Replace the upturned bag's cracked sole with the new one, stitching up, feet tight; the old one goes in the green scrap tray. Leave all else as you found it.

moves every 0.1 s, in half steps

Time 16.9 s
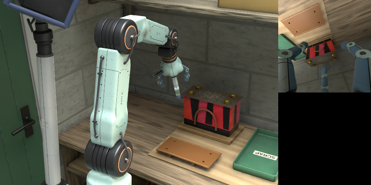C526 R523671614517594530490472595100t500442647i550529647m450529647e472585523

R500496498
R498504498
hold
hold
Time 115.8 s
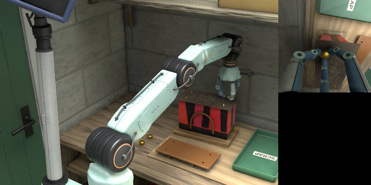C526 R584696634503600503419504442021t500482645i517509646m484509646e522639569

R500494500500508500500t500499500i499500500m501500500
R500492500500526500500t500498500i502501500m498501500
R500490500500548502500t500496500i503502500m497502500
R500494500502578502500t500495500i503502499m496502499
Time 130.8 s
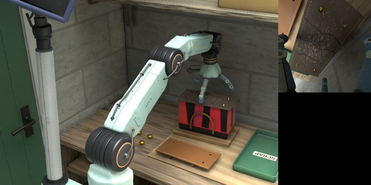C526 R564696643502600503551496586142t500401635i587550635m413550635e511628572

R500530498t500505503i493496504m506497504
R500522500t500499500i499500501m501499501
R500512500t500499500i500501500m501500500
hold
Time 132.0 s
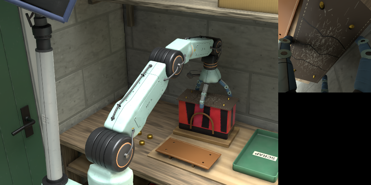C526 R564701643502600503550496586142t500408641i578545641m421546640e511629572

Rt500505502i494496503m505496503
hold
hold
R500490500i497498502
R500480500
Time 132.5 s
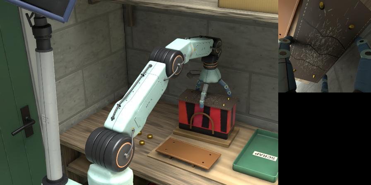C526 R564701643502600503550496586142t500409641i576544642m422546641e511629572

R500468500498500502500
R500460500
R500460500496500502500
R500464500496500503500
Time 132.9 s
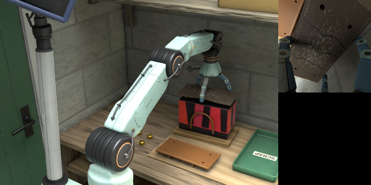C526 R564694643501600502551498586142t500409641i576545643m422546641e511630572

R500480502
hold
hold
R510500487500510498500
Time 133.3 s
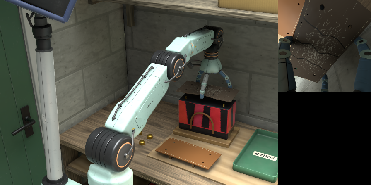C526 R564690643500600500551500586142t500409641i575545643m422546641e512632573

R523498473500522498500
R540496452502538496500i499497501m502497501
R554496438504550497500
R563494429505558495500
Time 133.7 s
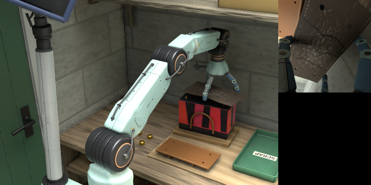C526 R572690634502600502571497570142t500409641i576544643m422546641e514625567

R568496422505564495500
R568496420507564495500
R568494422507564495500
R568494424508564497500
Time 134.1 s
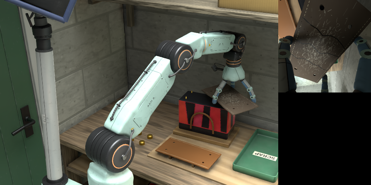C526 R587689617508600505595491529142t500409641i576544643m422546641e518618557

R568496422508564497500m502496502
R566496421508562497500
R568496422510562497500
R568496422512562497500
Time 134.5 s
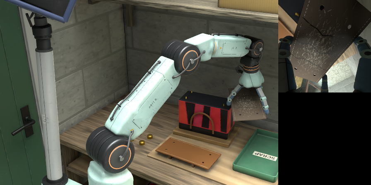C526 R602688601512599508598489481142t500409641i576544643m422546641e522616548

R566504423510560497500
R558532434506550501500
R547562447501536506500
R532586466497518510500
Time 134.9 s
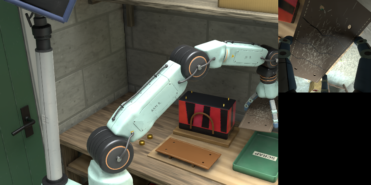C526 R615695586514599508584493446142t500409641i576544643m422546641e529620543

R520596480495506509500
R514600488495500509500
R511594489495498511500
R507584493495498509500
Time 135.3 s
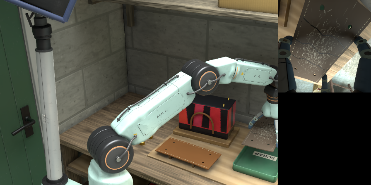C526 R618713583507600504583497444142t500409641i576544643m422546641e538634544

R504572497495500507500
R500556500495500505500
R500542502497500506500t500505502i499499500m503496502
R500520500
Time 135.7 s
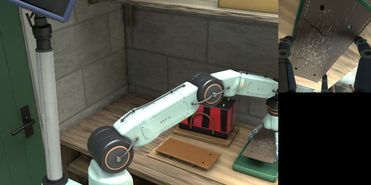C526 R618728582501600500583499444142t500409641i576544643m422546641e542645546

R500506500
hold
hold
R500512500
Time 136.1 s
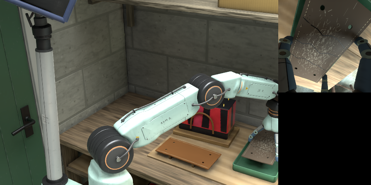C526 R618730582500600500583500444142t500410641i576545642m422545641e542646546

R502524498
R502530498i499497501
R500528500
R498530500
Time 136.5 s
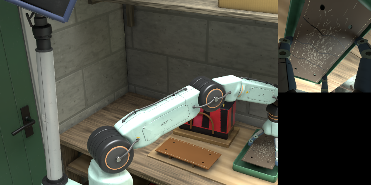C526 R619735582500600500583500444142t500410641i576545642m422545641e543649546

R500526500
R500514500
R500504500
hold
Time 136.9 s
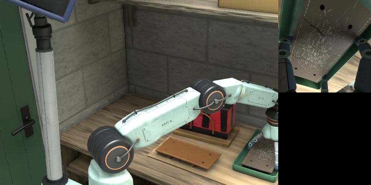C526 R619739582500600500583500444142t500410641i576544642m422545641e543651546

hold
Rt500504502i499498501m502497501
Rt500501501i500499501m501499501
Rt500499499i501501499m499501499
Rt500499499i501501499
R500494500m499500499
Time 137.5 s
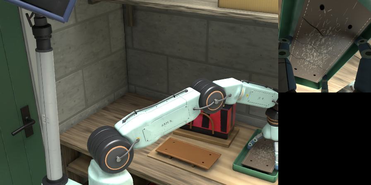C526 R619739582500600500583500444142t500408640i577545642m421547640e543651546

R500480500500496498500
R496462500500490496500t500499499
R482438498503480490500i502500499m499500500
R463426493506468487500i503501499
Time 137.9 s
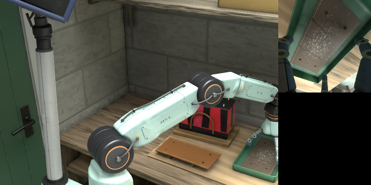C526 R617731582504600502587498451142t500407639i577545641m420546640e540641546

R429440489506458483500t500499500m499501500
R401468486506452483500t500499500i503501499m499500500
R383482482504448482500
R376484479502444480500
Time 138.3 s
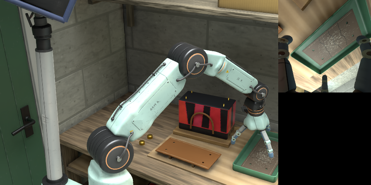C526 R599722579516598510598486483142t500406639i581547640m419547640e524613541

R371486484498444480500
R374490493496444483500
R376494511491442489500
R380498528487442494500
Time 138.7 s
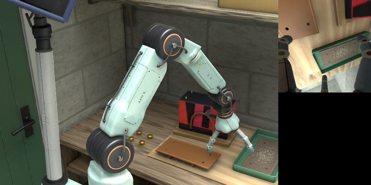C526 R575719578524596516594473521142t500406639i581547640m419547640e505596537

R388504547484442502500
R398508564481444510500
R407510569480446512500
R415510566484450514500
